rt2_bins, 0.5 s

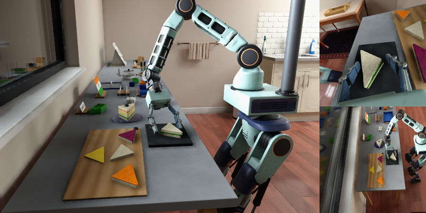R 421 112 876, -15 76 -64, 98 19 -1, 92. Base. Camera 617 1177 1270, -15 -95 -27, -99 15 0

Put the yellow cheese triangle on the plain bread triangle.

0 128 126 130 128 126 128 119 128 128 128
